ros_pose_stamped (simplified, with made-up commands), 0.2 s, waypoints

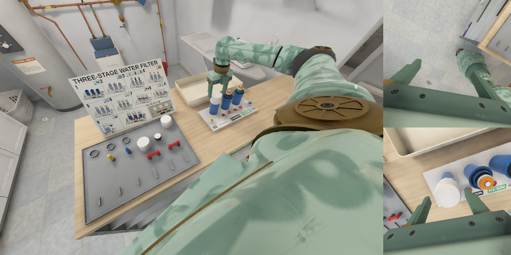R 408 -526 153, -3 3 -100, -33 -94 -2, 74. L 318 466 334, 0 0 -100, 0 -100 0, 110. Base. Head -43 52. Camera 99 -52 574, 44 -42 -79, -69 -73 0
right_pose: {position: {x: 0.4085, y: -0.5258, z: 0.1531}, orientation: {x: -0.986, y: 0.166, z: 0.016, w: 0.012}}
right_gripper: {position: 0.0744}
left_pose: {position: {x: 0.3179, y: 0.4660, z: 0.3338}, orientation: {x: -1.000, y: 0.000, z: 0.000, w: 0.000}}
left_gripper: {position: 0.1100}
base: {forward: 0.0000, left: 0.0000, turn_left: 0.000}
head: {pan: -0.757, tilt: 0.914}

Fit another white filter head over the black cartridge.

right_pose: {position: {x: 0.4080, y: -0.5117, z: 0.1731}, orientation: {x: -0.986, y: 0.166, z: 0.016, w: 0.014}}
left_pose: {position: {x: 0.3176, y: 0.4664, z: 0.3338}, orientation: {x: -1.000, y: 0.000, z: 0.000, w: 0.000}}
base: {forward: 0.0000, left: 0.0004, turn_left: 0.000}
head: {pan: -0.741, tilt: 0.915}
